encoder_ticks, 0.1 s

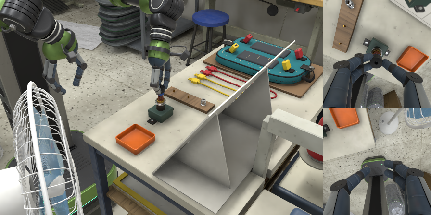R joints -5 8 102 40 -100 110, 511 -111 165, 0 0 -100, -7 -100 0, 28, tips 0 -23 145, 12 22 147, -12 22 147. L joints -5 23 73 34 -74 120, 636 115 110, -1 1 -100, 47 -88 -1, 16, tips 0 17 143, 12 -16 145, -12 -15 145. Torso joints 790. Base. Camera 1242 -460 647, -58 56 -59, 70 72 -1
1987,2142,3209,2504,914,3299,28,0,-23,145,12,22,147,-12,22,147,1992,2306,2875,2432,1205,3414,16,0,17,143,12,-16,145,-12,-15,145,790,0,0,2048

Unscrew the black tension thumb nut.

1987,2143,3209,2503,915,3299,28,0,-23,145,12,22,147,-12,22,147,1954,2252,2952,2218,1373,3835,1,0,1,137,12,-4,141,-12,-4,141,790,0,0,2048
